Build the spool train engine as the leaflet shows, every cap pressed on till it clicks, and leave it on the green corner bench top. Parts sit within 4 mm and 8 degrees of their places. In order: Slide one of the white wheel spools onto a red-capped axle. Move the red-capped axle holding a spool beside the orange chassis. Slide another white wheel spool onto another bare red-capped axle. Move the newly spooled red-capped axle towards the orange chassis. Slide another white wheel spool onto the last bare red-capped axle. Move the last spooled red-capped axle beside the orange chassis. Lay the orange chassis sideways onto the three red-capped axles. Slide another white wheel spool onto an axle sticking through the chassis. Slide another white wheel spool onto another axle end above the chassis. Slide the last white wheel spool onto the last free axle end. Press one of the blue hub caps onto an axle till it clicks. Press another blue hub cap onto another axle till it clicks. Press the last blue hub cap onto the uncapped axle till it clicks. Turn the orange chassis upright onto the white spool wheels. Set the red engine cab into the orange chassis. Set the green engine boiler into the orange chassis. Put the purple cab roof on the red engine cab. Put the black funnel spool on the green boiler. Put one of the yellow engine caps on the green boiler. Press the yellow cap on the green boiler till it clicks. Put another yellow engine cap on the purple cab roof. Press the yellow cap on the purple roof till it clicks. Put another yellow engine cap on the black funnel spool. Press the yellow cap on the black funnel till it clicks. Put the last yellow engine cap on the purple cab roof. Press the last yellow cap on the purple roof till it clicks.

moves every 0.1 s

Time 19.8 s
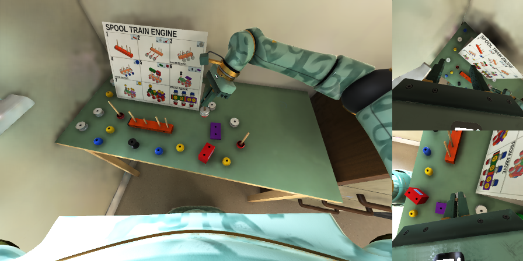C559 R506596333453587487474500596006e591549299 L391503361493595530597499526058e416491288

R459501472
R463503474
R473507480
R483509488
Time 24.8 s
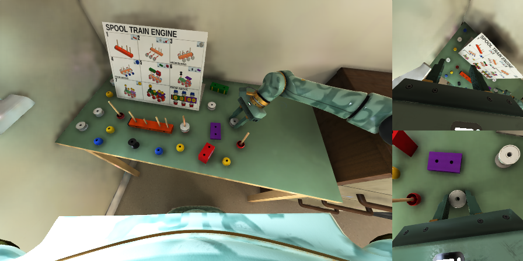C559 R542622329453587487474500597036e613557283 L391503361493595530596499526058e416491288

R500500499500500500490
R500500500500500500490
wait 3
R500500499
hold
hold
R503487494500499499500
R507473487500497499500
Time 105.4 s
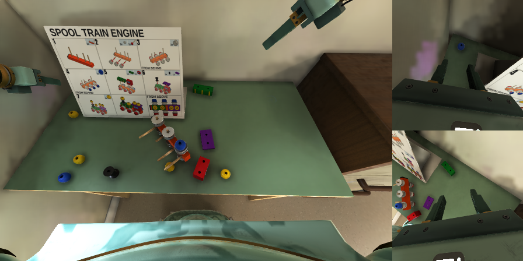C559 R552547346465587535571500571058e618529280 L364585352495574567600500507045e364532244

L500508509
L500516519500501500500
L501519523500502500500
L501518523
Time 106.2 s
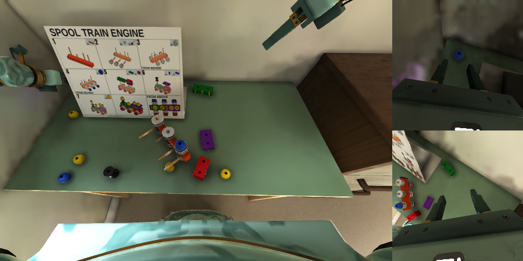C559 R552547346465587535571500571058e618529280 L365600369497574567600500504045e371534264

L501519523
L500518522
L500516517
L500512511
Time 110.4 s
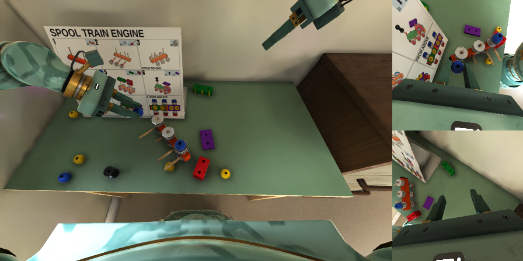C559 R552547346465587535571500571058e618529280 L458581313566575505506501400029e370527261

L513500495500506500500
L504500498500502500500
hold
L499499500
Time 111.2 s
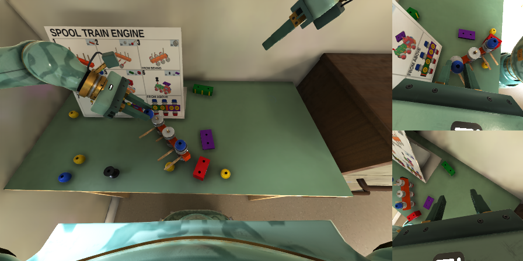C559 R552547346465587535571500571058e618529280 L466582312566575501500501400029e374525268

L513505501
L506505500
L502505500
L500504500
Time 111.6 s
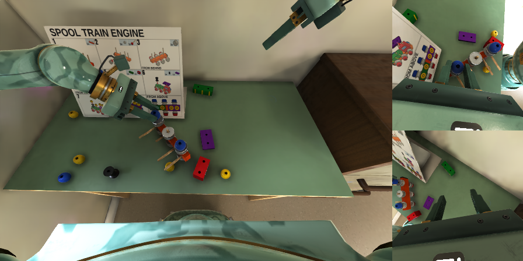C559 R552547346465587535571500571058e618529280 L470584312567575501501501400029e376525271

L500504499
hold
hold
hold
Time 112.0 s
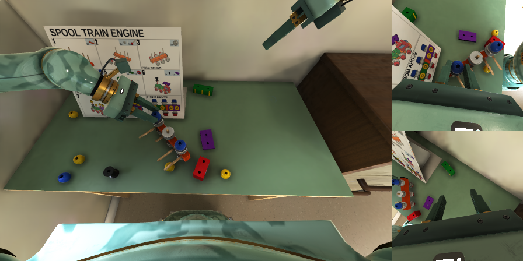C559 R552547346465587535571500571058e618529280 L470585312567575501501501400029e376525271

L500502500
L500504500
L500505500
L499505500
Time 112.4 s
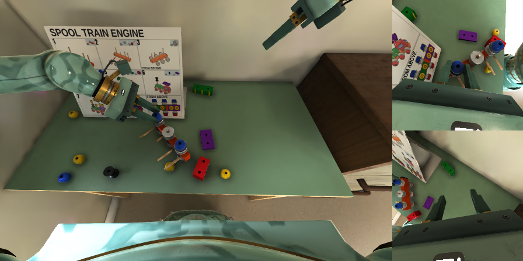C559 R552547346465587535571500571058e618529280 L470586313567574501500501400029e376526272

L499507500
L499509500
L500509500
hold
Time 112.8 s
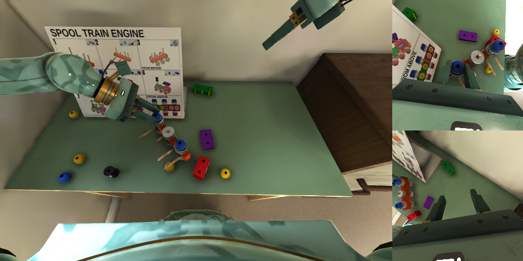C559 R552547346465587535571500571058e618529281 L470587313568573501501501400029e376527272

hold
L499505499
L499502499
L500501499
L500500499499500501513
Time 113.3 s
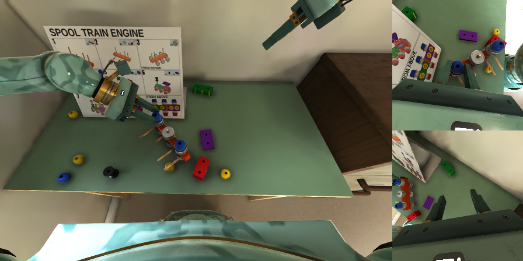C559 R552547346465587535571500571058e618529280 L470586312567574501501501400029e376527271

hold
L500500500500500501500
hold
L500499499
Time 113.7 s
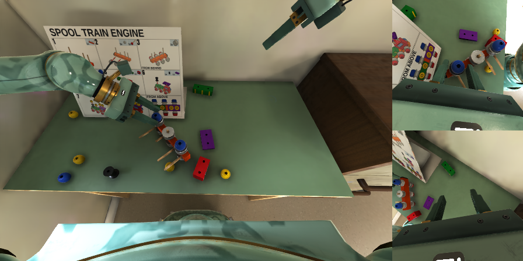C559 R552547346465587535571500571058e618529280 L470587313566575501501500400042e376526271

hold
hold
hold
L500485500
L500471499
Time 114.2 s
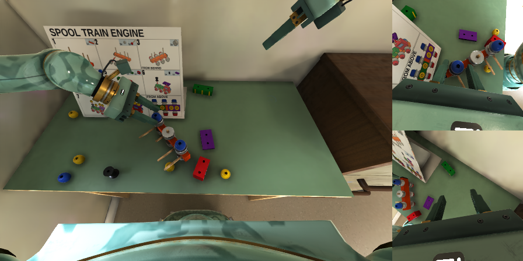C559 R552547346465587535571500571058e618529280 L470584313567575501501501400042e376525271

L500464498
L501464499e499486495
L501471499e501487497
L500480500e501490498
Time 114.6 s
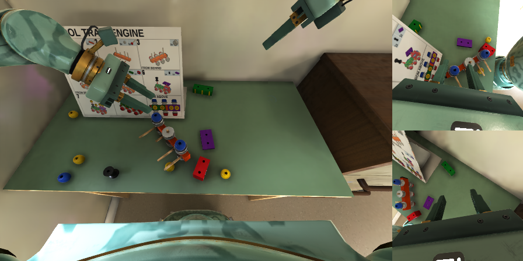C559 R552547346465587535571500571058e618529280 L470570312566575501501501400042e376520269

L500489499e501495499
hold
hold
hold
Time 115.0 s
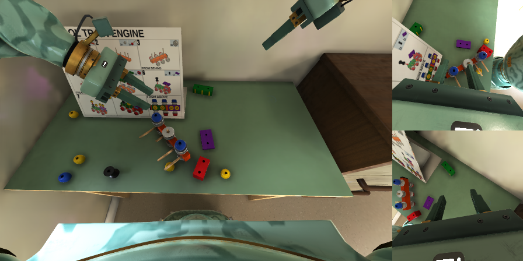C559 R552547346465587535571500571058e618529280 L470567312566575501501500400042e376519268

hold
hold
B499498504
B496494516
B493488533
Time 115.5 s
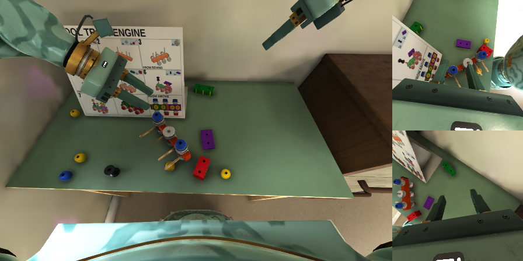C559 R552547346465587535571500571058e618529280 L470567312566575501501500400042e376519268

B490483549
B488479560
B487477564
B487476564
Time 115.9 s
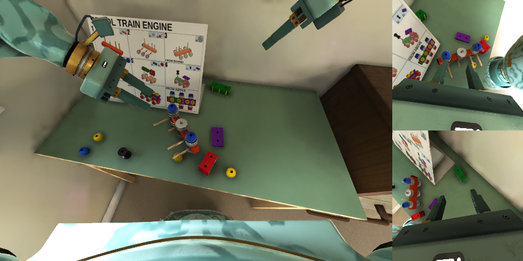C559 R552547346465587535571500571058e619529280 L470567312566575501501500400042e376519268

B488478559
B490482549
B493488534
B497494517
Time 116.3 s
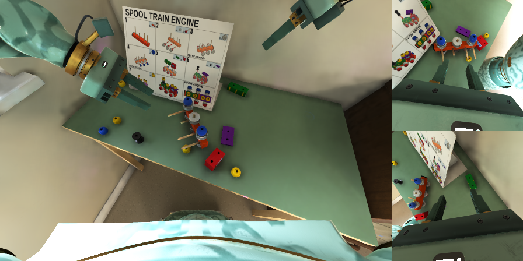C559 R552547346465587535571500571058e618529281 L470567312566575501501501400042e376519269

hold
hold
hold
hold
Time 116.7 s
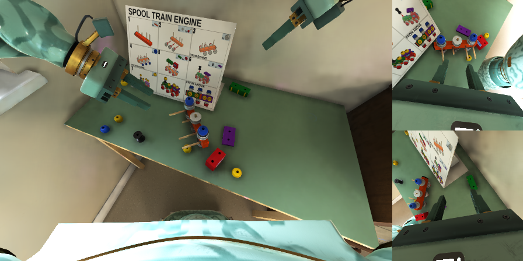C559 R552547346465587535571500571058e618529280 L470567312566575501501500400042e376519268

L486508501500493501500
L471518503500485503500
L462523503500480504500
L458525503499478504503
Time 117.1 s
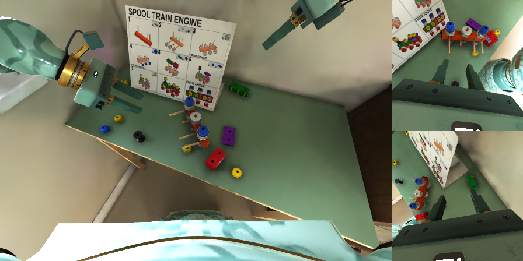C559 R552547346465587535571500571058e619529280 L459574314562577513519501402042e370522260

L456526504499477504500
L456527503498477504500
L456527503498478505500
L455527503498477505504
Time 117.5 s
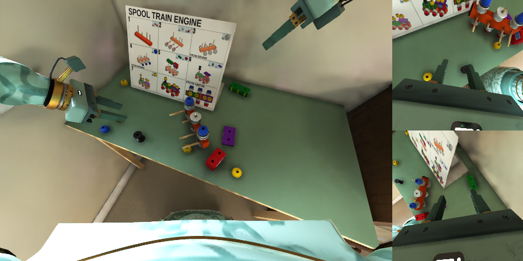C559 R552547346465587535571500571058e618529280 L440586315550581530551500414045e364530246

L454526502497477504500
L455526502497477504500
L457525502497478503500
L461523501497480503500
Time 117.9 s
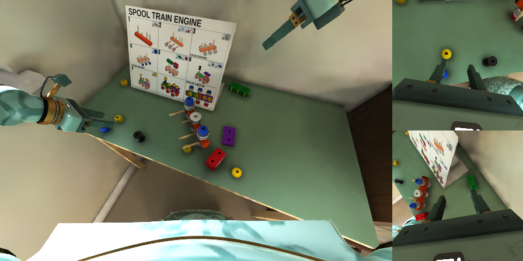C559 R552547346465587535571500571058e618529280 L421597316534584541577500436049e362536235

L469518501498485503500
L479512501498490502500
L489506500499495501500
hold
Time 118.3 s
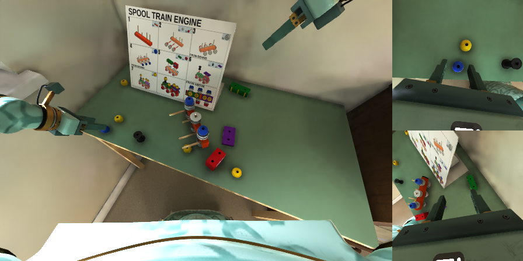C559 R552547346465587535571500571058e618529280 L411603317525586544587500450049e362538232

hold
hold
L504508501
L508516502
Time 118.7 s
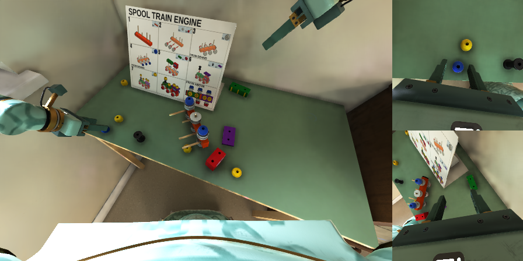C559 R552547346465587535571500571058e618529280 L412606317525587544587500450049e362537233

L506516501
L502511500
L500507499
L500504499
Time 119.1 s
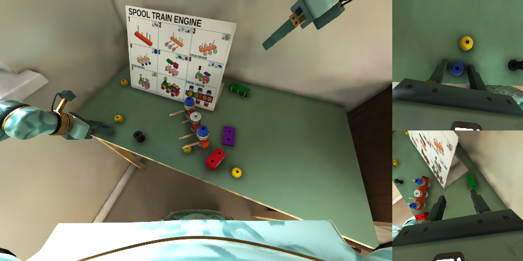C559 R552547346465587535571500571058e618529280 L413611317525587544587500450049e362537237

L500502500500499500500
hold
hold
L500499499500500500460
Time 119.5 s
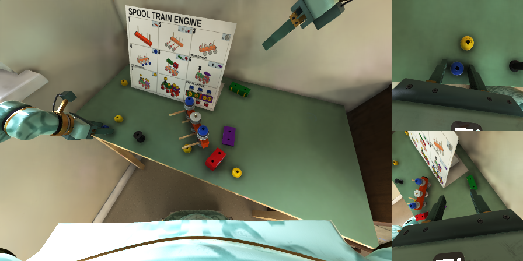C559 R552547346465587535571500571058e618529280 L413611317524587544587500451049e362537237

L500499499500500500460
L500499500500500500460
L500499500500500500490
L500499500500500500490
L500499500500500500490
hold
L500500499
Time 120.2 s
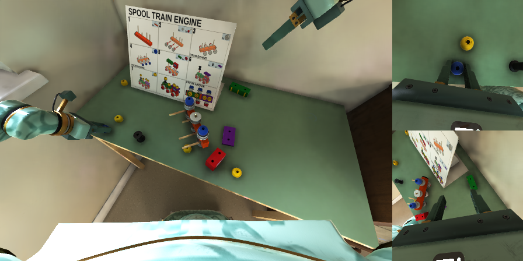C559 R552547346465587535571500571058e618529280 L413611317524587544587500451029e362537237

hold
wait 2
L511488499
L524476498
L536475497
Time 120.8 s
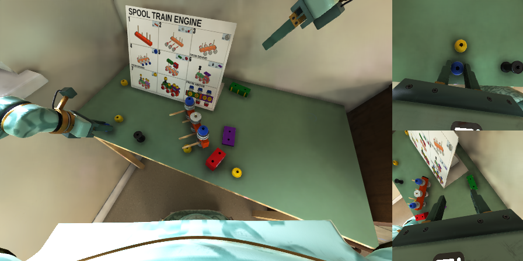C559 R552547346465587535571500571058e618529280 L418606317524587544587500451029e363536238

L545480497
L549483497
L550485496
L550486495
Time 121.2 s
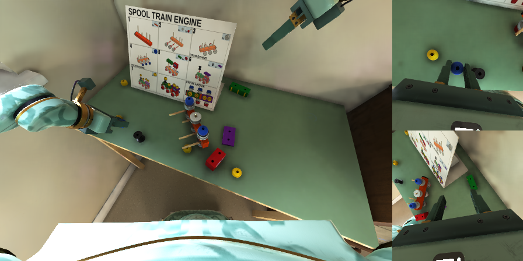C559 R552547346465587535571500571058e618529280 L438598315524587543587500451029e366532253

L550486496
L550485496
L551485496
L550486496501500499500
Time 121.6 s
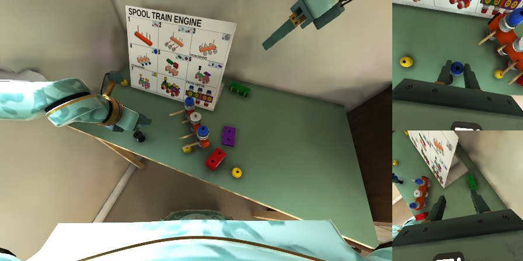C559 R552547346465587535571500571058e618529280 L460592314524587543587500451029e378528275

L550486496
L550485495e545485539
L550485496
L547486496
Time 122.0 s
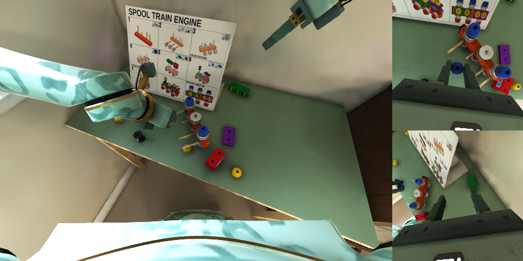C559 R552547346465587535571500571058e618529280 L482586312524586544587501451029e398522292

L543488496
L534490497
L524492497
L512495498
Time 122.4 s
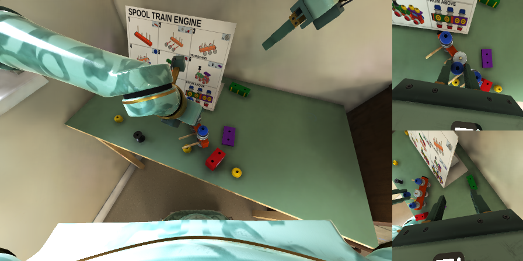C559 R552547346465587535571500571058e618529280 L498582311524587544587501451029e414520299

hold
hold
hold
hold
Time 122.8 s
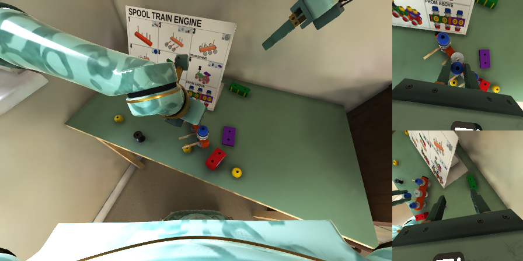C559 R552547346465587535571500571058e618529280 L498582311525586544587500451029e415519299

L505501508
L509502516
L507505513
L503508506
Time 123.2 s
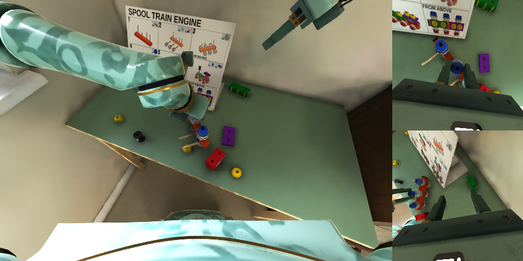C559 R552547346465587535571500571058e618529280 L501583315524587544587500451029e417521300

L501507502
L501505501
L500504500
L500503499
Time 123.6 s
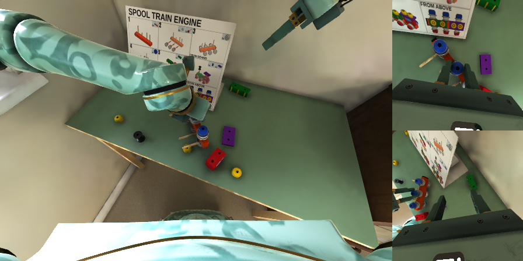C559 R552547346465587535571500571058e618529280 L501586316524586544587500451029e418523301

L500502499
hold
hold
hold
L500501499
